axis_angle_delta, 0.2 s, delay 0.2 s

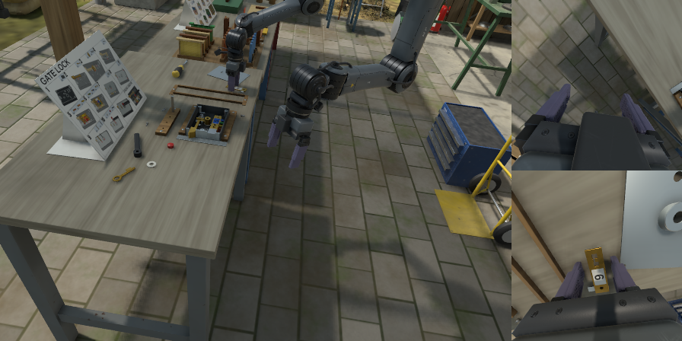R 199 -424 12, 0 0 -100, -76 -65 0, 50. L 441 253 179, 18 0 -98, 0 -100 0, 94. Base. Camera 970 837 761, -46 -61 -64, -84 54 10

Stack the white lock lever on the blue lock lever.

right position: 0.0 0.0 0.0; rotation: -0.15 -0.08 0.99 0.1; gripper: 0.1
left position: 0.0 0.0 0.0
base: 0.0 0.0 0.0
